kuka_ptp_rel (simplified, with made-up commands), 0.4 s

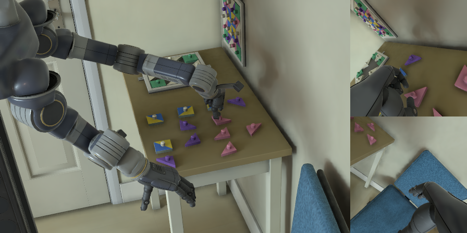R joints -36 36 91 133 -4 -111 -64, 342 -319 92, 0 0 -100, 100 0 0, 96, tips 15 -12 123, 21 106 124, 4 106 125, -13 107 122, -28 104 102. L joints 5 63 -71 57 19 -102 106, 605 122 31, 2 4 -100, -46 -89 -4, 11, tips 17 -28 107, 18 -66 108, 6 -43 74, -10 -40 66, -21 -39 60. Torso joints 529. Base. Camera 227 -1346 1001, 13 83 -54, 97 -21 -9

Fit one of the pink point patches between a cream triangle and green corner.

L: PTP_REL {A1 0.14, A2 -0.29, A3 -0.08, A4 -0.08, A5 -0.18, A6 0.32, A7 0.04}
L: GRIP(10.8)
